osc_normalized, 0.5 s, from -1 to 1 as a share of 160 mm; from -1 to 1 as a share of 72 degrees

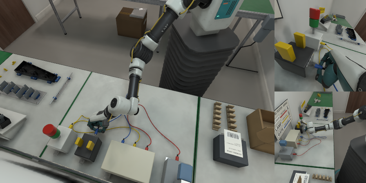R 380 -709 840, 37 -22 -90, -50 -87 0, 3, tips 18 33 107, 19 57 108, 6 45 65, -10 42 58, -21 41 52. Base. Camera 671 -561 1587, -54 12 -83, 21 98 0

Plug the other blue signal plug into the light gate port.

[0.055, -0.031, -0.005, -0.001, -0.003, 0.000, 1.00, 0.000, 0.000, 0.000, 0.000, 0.000, 0.000, 0.000, 0.000, 0.000, 0.000, 0.000, 0.000, 0.000, 0.000, 0.000, 0.000, 0.000, 0.000]
